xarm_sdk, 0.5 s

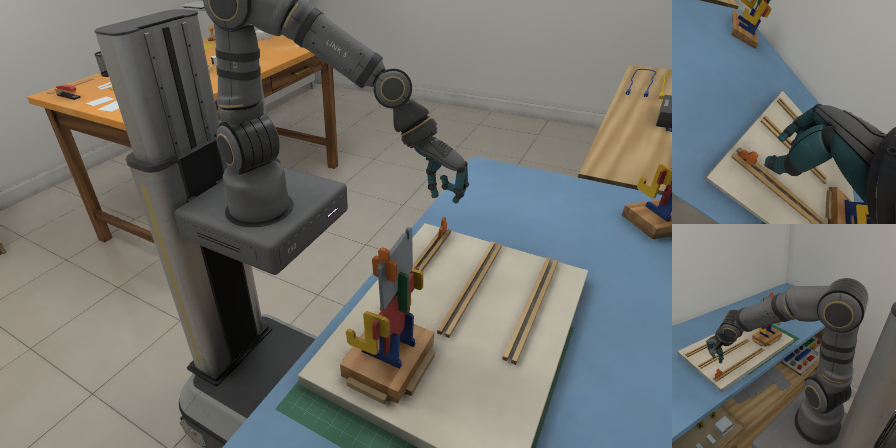R 448 91 121, 0 -1 -100, 100 -1 0, 16, tips 13 19 105, 13 59 105, 6 37 62. Base. Camera 707 -646 586, -47 68 -56, 84 54 -5
arm.set_servo_cartesian([448.5, 90.7, 121.1, -179.9, 0.4, 89.3])
arm.set_gripper_position(167)
arm.move_thumb(12.8, 19.4, 104.7)
arm.move_index(12.9, 59.2, 105.3)
arm.move_middle(5.7, 36.5, 62.1)
base.move(0.0, 0.0, 0.0)

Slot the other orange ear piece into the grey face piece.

arm.set_servo_cartesian([446.9, 95.4, 103.1, -180.0, -0.1, 89.8])
arm.set_gripper_position(171)
arm.move_thumb(12.7, 19.5, 104.7)
arm.move_index(12.9, 59.6, 105.5)
arm.move_middle(5.7, 36.5, 61.8)
base.move(0.1, -0.1, 0.0)
